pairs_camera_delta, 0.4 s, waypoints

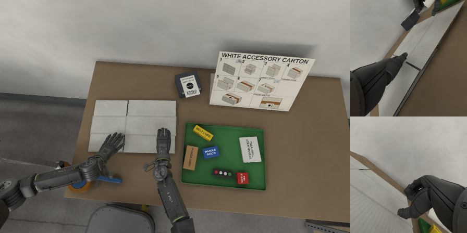R -69 92 1019, -4 -35 94, 3 -94 -35, 43, tips 12 10 105, 18 65 106, 3 66 105, -10 66 102, -23 68 92. L -298 172 1048, -1 21 98, -38 91 -20, 24, tips 47 -88 62, 22 -121 81, 6 -127 88, -15 -122 82, -34 -103 71. Base. Camera 1066, 0 -32 -95

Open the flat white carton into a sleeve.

R: position x=-80 y=+68 z=-9 rotation rx=+7.0 ry=-6.9 rz=-2.8 grip=-3 thumb thumb_x=+0 thumb_y=+3 thumb_z=+0 index index_x=+0 index_y=+0 index_z=+0 middle middle_x=+0 middle_y=+0 middle_z=+0 ring ring_x=+0 ring_y=+0 ring_z=+0 little little_x=+0 little_y=+1 little_z=+0 | L: position x=-35 y=-35 z=+19 rotation rx=-0.3 ry=+3.7 rz=+9.6 grip=+1 thumb thumb_x=+0 thumb_y=+0 thumb_z=+0 index index_x=+0 index_y=+0 index_z=+0 middle middle_x=-2 middle_y=-2 middle_z=-2 ring ring_x=+0 ring_y=+0 ring_z=+0 | base forward=+0 left=+0 turn_left=+0.0
